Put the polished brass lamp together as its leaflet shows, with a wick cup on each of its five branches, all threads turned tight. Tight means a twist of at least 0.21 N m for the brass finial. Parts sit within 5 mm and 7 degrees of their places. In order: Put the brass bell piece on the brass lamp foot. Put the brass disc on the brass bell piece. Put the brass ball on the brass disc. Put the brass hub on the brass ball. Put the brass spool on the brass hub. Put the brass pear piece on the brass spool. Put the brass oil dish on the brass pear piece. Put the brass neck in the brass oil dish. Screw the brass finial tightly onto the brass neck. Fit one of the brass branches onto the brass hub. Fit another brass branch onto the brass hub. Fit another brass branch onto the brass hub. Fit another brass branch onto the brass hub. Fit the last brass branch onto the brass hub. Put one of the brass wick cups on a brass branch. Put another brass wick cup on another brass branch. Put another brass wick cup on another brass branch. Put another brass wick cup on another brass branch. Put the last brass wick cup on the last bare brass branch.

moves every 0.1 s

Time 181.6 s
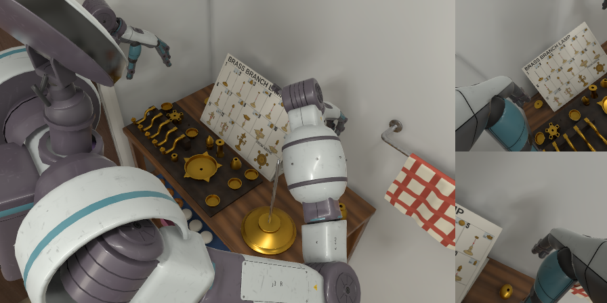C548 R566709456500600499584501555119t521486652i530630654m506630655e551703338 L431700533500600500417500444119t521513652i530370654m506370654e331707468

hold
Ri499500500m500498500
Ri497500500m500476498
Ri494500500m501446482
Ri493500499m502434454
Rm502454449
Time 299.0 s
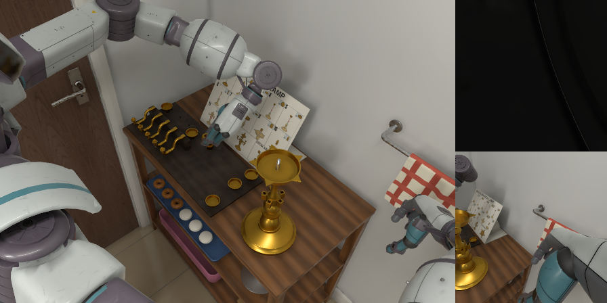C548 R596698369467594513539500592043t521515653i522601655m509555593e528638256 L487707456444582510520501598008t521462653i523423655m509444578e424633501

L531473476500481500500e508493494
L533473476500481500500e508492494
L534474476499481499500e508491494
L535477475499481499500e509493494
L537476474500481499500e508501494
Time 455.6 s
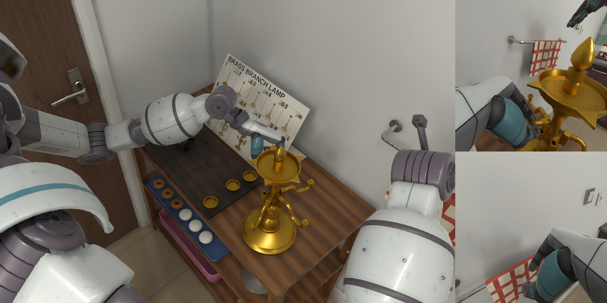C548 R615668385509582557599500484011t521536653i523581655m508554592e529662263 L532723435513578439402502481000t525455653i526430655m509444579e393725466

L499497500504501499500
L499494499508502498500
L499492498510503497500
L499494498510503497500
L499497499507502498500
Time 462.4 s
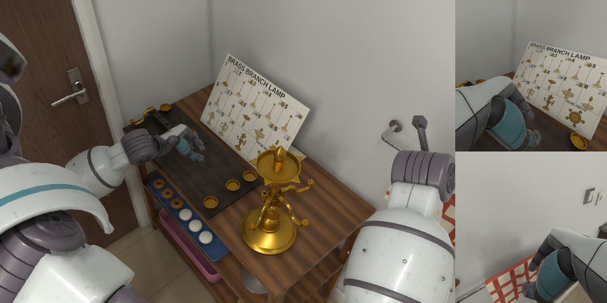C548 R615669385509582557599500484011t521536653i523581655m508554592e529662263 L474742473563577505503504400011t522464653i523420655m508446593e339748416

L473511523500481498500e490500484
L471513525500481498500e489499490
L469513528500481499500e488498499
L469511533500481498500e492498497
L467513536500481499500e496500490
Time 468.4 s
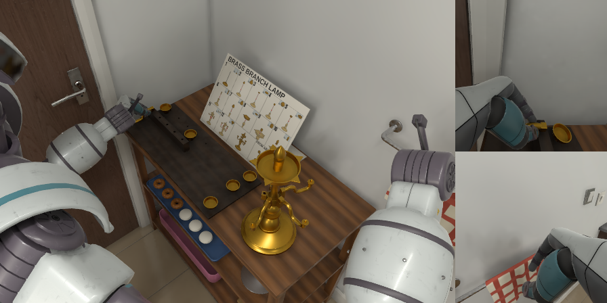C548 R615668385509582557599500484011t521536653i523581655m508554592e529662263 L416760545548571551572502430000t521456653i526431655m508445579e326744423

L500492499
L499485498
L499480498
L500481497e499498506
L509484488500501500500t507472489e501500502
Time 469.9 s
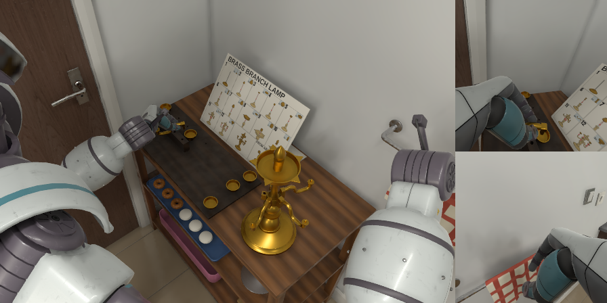C548 R615668385509582557599500484011t521536653i523581655m508554592e529662264 L453741503557574537552502414000t520455653i526431655m508445579e339748416

L538487461499510501500e514500513
L536488461499510501500e512499520
L536487462499511501500e517500513
L536486461499511501500e523502504
L536484460499511501500e523499513
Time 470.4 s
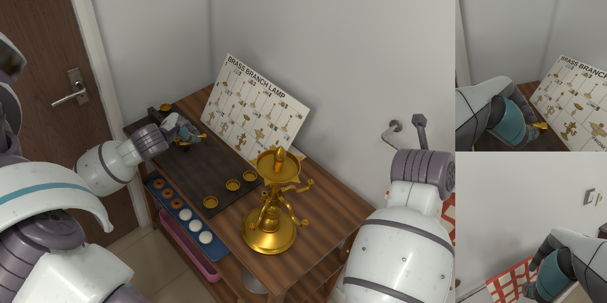C548 R615668385509582557599500484011t521536653i523581655m508554592e529662264 L474734482561575525535503406000t521456653i526431655m508445579e349748421

L536485460499511501500e522497523
L535486461499512501500t509471488e525497516
L534486460499512501500e526497517
L533485459499512501500e528495521
L532486459499511501500e530495513
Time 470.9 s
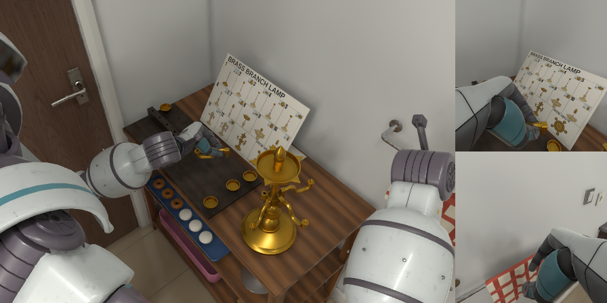C548 R615668385509582557599500484011t521536653i523581655m508554592e529662264 L492726460563577512516503401000t522456653i526430655m508445579e363747431

L532487458499511501500e532497500
L532486456499512501500e533498494
L531487455500512502500e533498491
L529488456500510501500e532497490
L528489457499509501500e530497489
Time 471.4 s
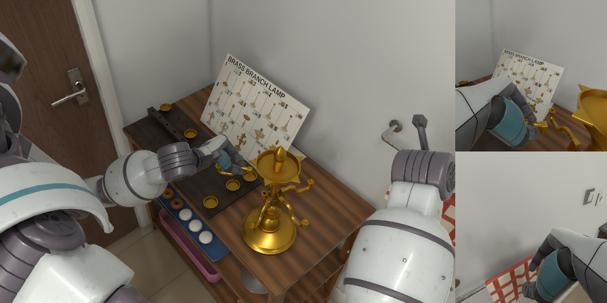C548 R615668385509582557599500484011t521536653i523581655m508554592e529662263 L509720436563578500497503400000t523456653i526430655m508445579e381745428

L524492462499509501500e525497489
L520495469500507500500e519498490
L514501480500504500500e511499493
L510505489500502500500
L505504496
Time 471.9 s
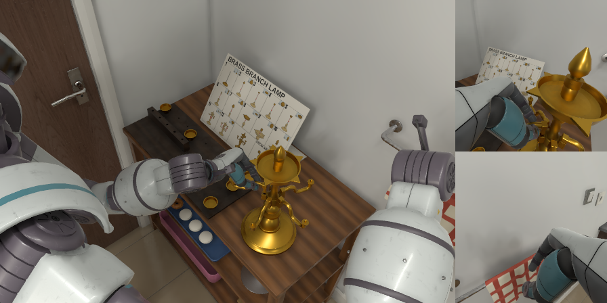C548 R615668385509582557599500484011t521536653i523581655m508554592e528662263 L518720423562579495488503401000t523456653i526430655m508445579e390744424

L501501499
hold
hold
L500500500501498503500
L501501500502495505500t508472489
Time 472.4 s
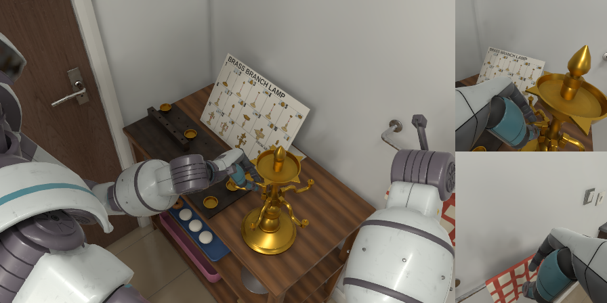C548 R615668385509582557599500484011t521536653i523581655m508554592e528662263 L518720424560580496490503401000t523456653i526430655m508445579e391744423

L501500499502496504500
hold
L500499500
hold
hold
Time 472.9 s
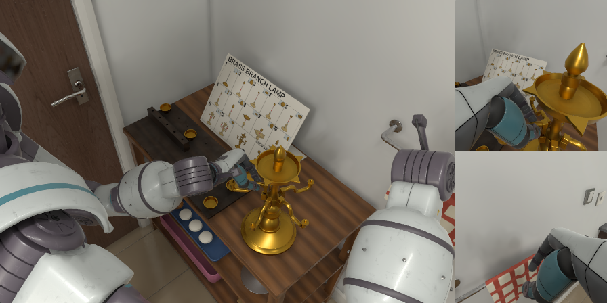C548 R615668385509582557599500484011t521536653i523581655m508554592e528662263 L518720424558582499492504400000t526456653i526430655m508445579e394743422

hold
L500501499502500501500
L499502499505501502500t504471489
L499504499505501502500
L500505499
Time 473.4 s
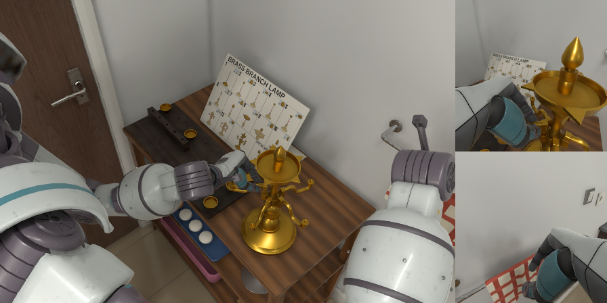C548 R615668385509582557599500484011t521536653i523581655m508554592e528662263 L518721423556583503491509401000t525456653i526430655m508445579e394743423

L500505500501500500500
L500503500
L500502500
hold
hold
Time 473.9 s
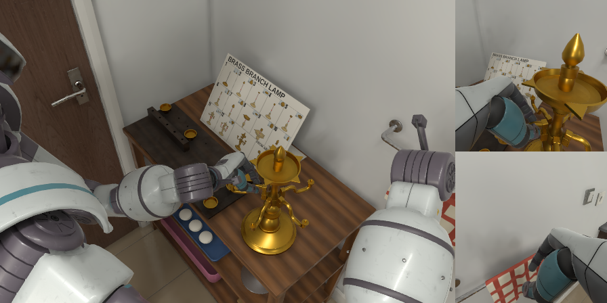C548 R615668385509582557599500484011t521536653i523581655m508554592e528662263 L518722423556583503491510401000t525456653i526430655m508445579e393743423

L501501500501502501500
L502501500504505502500e501497513
L503501500505506503500
L502503500503504502500
L501503500
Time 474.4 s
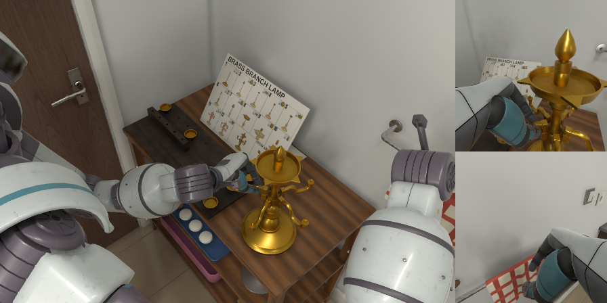C548 R615668385509582557599500484011t521536653i523581655m508554592e529662263 L518723423554584504484515402000t525456653i526430655m508445579e392743427

L500505500
L500506500
L500507500
L501506500
L501505500t504472489i504529487
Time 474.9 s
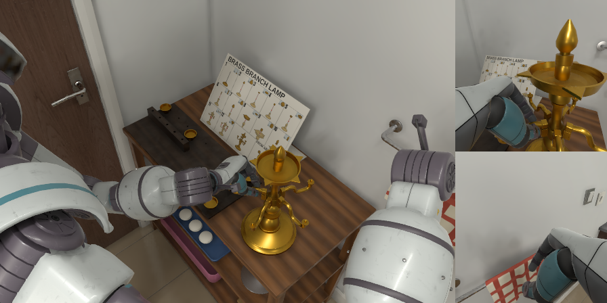C548 R615668385509582557599500484011t521536653i523581655m508554592e529662263 L518726423554584504484515402000t524456653i526430655m508445579e390743427

L501503500
hold
hold
hold
L500502500t502486495i502515494
Lt500499500i500501500
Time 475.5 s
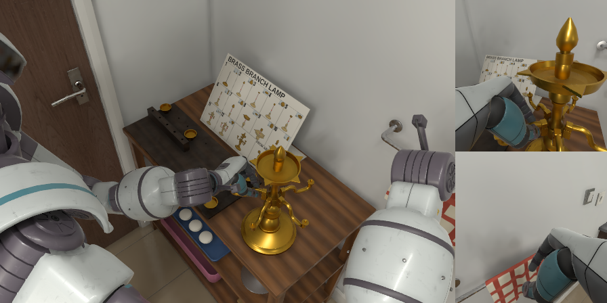C548 R615668385509582557599500484011t521536653i523581655m508554592e528662263 L518727423554584504484515402000t524456653i524430655m508445579e390743427

Lt500501500i500499500
hold
Lt500501500i500500499
L501500500i500500499
Lt500504500i499495500m500500501
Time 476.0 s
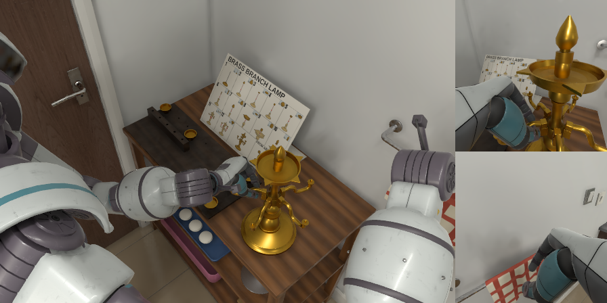C548 R615668385509582557599500484011t521536653i523581655m508554592e529662263 L518727423554584504484515402002t524458654i524427655m509445579e390743427

Lt499507500i499492500m500501506
Lt498505500m500501505
Lt499501500i500498500m500501509
Lt499499500
Lm500500506
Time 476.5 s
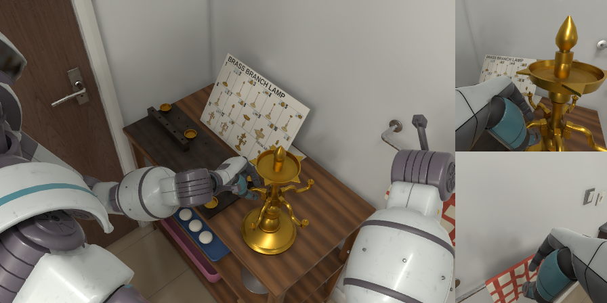C548 R615668385509582557599500484011t521536653i523581655m508554592e529662263 L518727423554584504484515402009t522463654i523421655m509446590e390743427

L498495500t499501500i500499500
L494487500m500499502
L491482504t499502500i499498500e503497507
L491482511500501501500t500502500i499498500m500500501
L494486521500502502500
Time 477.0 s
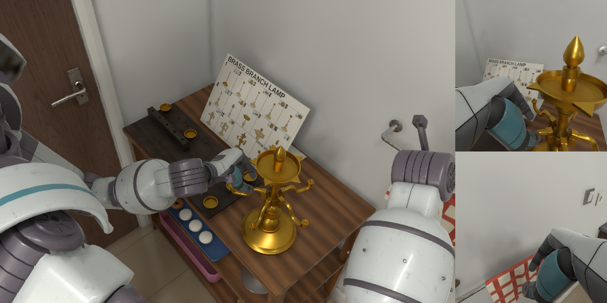C548 R615668385509582557599500484011t521536653i523581655m508554592e528662263 L515720426554584503483514402013t521465654i523419655m509446592e391743429

L497492530500502503500t500504500i499496500
L499498537500502503500t500501500i500498500
L499503539499503504500t500504500i499496500e494494525
L498507537499503504500t500501500i500499500e491494526
L497512535499503504500t500504500i499496500
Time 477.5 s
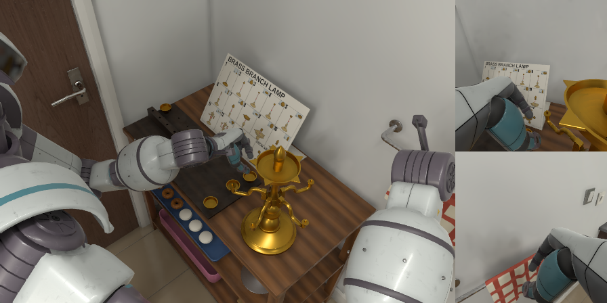C548 R615668385509582557599500484011t521536653i523581655m508554592e529662263 L514721445548588500478512403018t521469654i522415655m509446593e388740441

L494519531500504505500t500501500i500499500
L490524525500504505500t500504500i499496500
L487528519499504506500t500501500i500500499
L485531513499504506500t500504500i499497500e475500511
L485532510500504506500t500501500i500499500e475499511
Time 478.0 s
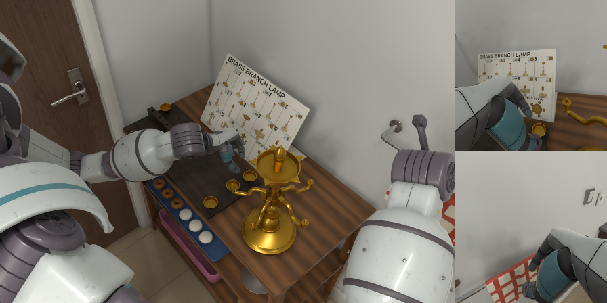C548 R615668385509582557599500484011t521536653i523581655m508554592e528662263 L507735456538592495469508405024t521473654i522412655m509446593e377739448

L485533510500504506500t500504500i499496500e476499509
L487534509500505506500t501501500i500498500e479499507
L490537508500505506500t501505500i500495500e483499507
L494537505500504506500t500507500i499493500e488499505
L499532502500503505500t500509500i499492500
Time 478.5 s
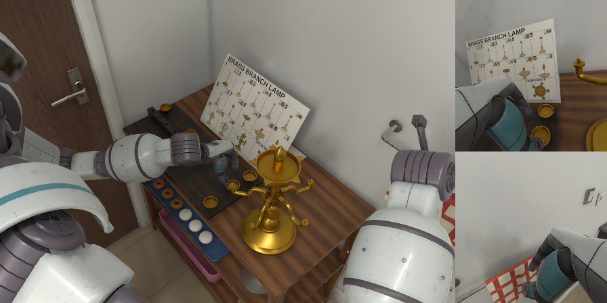C548 R615668385509582557599500484011t521536653i523581655m508554592e529662263 L501754460527596493461504408034t521479654i521404655m509446593e367739452

L501521501500503503500
L501510500
hold
hold
hold
L501507500500499501500
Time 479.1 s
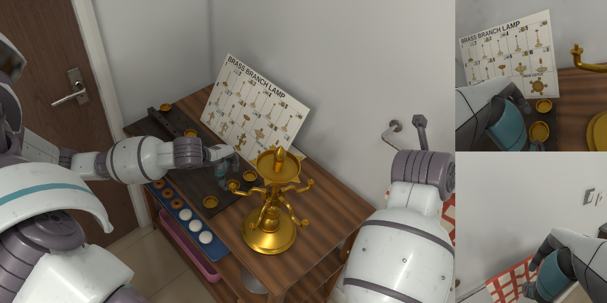C548 R615668385509582557599500484011t521536653i523581655m508554592e529662263 L501758460525597492459503409040t521483654i521401655m509446593e366739452

L503513500
L503517499
L503517499t500498500i500501500
L503515499
L502512499
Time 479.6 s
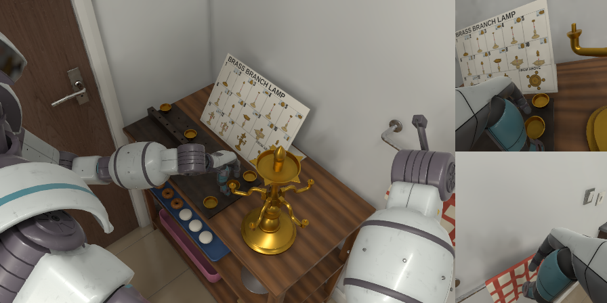C548 R615668385509582557599500484011t521536653i523581655m508554592e529662263 L503766460524597492460503409038t521482654i521401655m509446593e366740449

L501506499
hold
hold
Lt500498500i500502500
Lt500495500i501506500
hold
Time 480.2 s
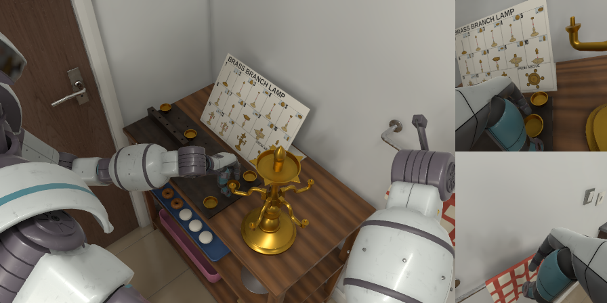C548 R615668385509582557599500484011t521536653i523581655m508554592e529662263 L503768459524597492460503409033t521479654i522405655m509446593e366740449

Lt500496500i501506500
Lt500496500i500506500
Lt500496500i500506500
Lt500496500i500506500
Lt500499499i500503499
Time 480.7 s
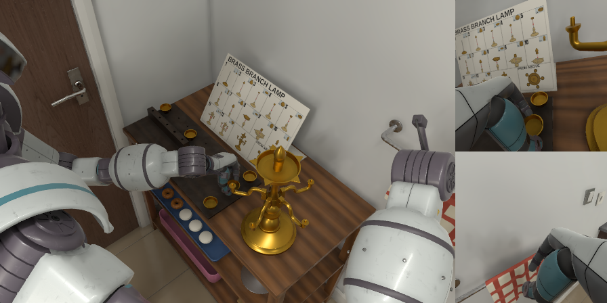C548 R615668385509582557599500484011t521536653i523581655m508554592e529662263 L503768459524597492460503409026t521475654i522412655m509446593e366740449

Lt500494499i501507499m500500499
Lt501488498i502512498m500501496
L500499500t501485497i502514497
L500493500m500500496e502498505
L500486500t501484497i502515497m500500496
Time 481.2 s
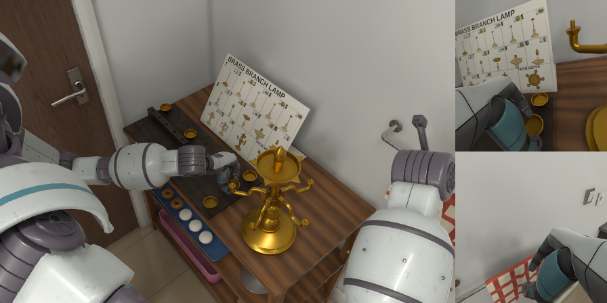C548 R615668385509582557599500484011t521536653i523581655m508554592e529662263 L503766459524597492460503408023t521474653i523414655m509446588e366740450

L501477501500501500500m500500496
L504469501500503500500m500500496
L510459504500505500500e517490516
L516452506500507500500m500500496e524486521
L522449509499510501500e531483523
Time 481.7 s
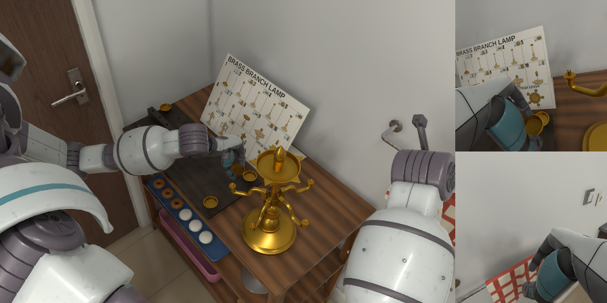C548 R615668385509582557599500484011t521536653i523581655m508554592e529662263 L508746461524597491452503412023t521473653i523414655m509446582e373736456

L526451509499511501500e534481523
L531453510499512500500m500499498
L534454510500514500500
L536457510500516500500
L537458508499517499500
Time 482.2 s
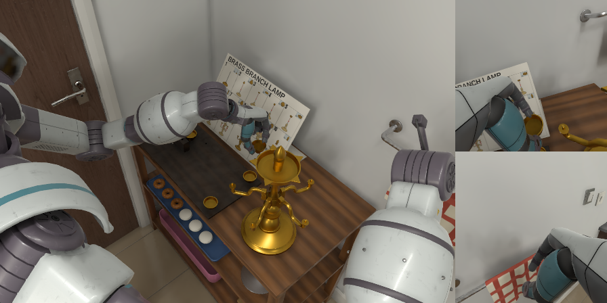C548 R615668385509582557599500484011t521536653i523581655m508554592e529662263 L525722466519597484431502427024t521473653i523414655m509445579e393724468

L538461504499518499500
L539465500499519499500e535469516
L537470494499519500500
L535474487499519499500
L531480479499519499500e529477505
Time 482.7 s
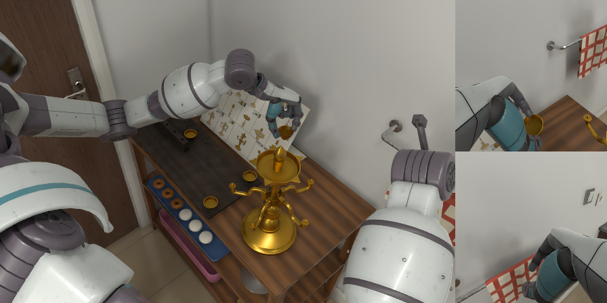C548 R615669385509582557599500484011t521536653i523581655m508554592e528662264 L545705463512597477411501455024t521473653i523414655m509445579e412708475

L528486474499519499500e524473510
L524491470499519499500e521476506
L521495468499519499500
L518501466499519500500t503485497m500499499
L516506465499519500500
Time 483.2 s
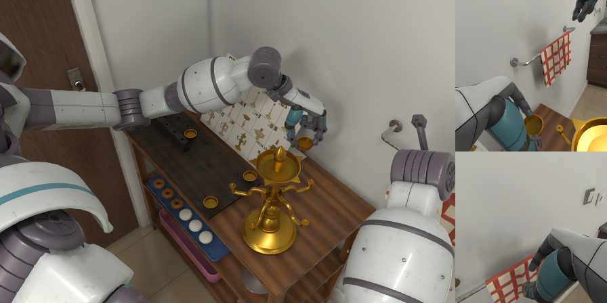C548 R615669385509582557599500484011t521536653i523581655m508554592e528662264 L556702446503596473401500489024t522473653i523414655m509445579e425698475

L515510466499519500500
L512516468499519500500
L509522474499518500500
L507526482499515499500
L504524490500510500500
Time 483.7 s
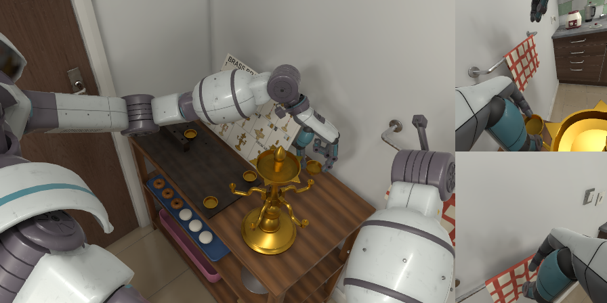C548 R615668385509582557599500484011t521536653i523581655m508554592e529662263 L561712432495596473402500521024t523473653i523414655m509444578e433697468

L501519496500505500500
L500510499
hold
hold
Lt500485497
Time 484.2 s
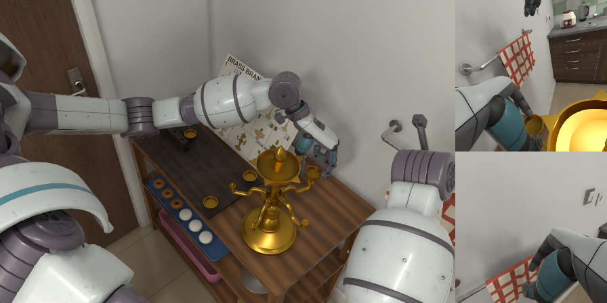C548 R615668385509582557599500484011t521536653i523581655m508554592e528662263 L561716432494596473403501524024t523473653i523414655m509444578e433698466

L500500500500501500500
L500501500503501498500
L501502500505500497500
L500503500
L500502500
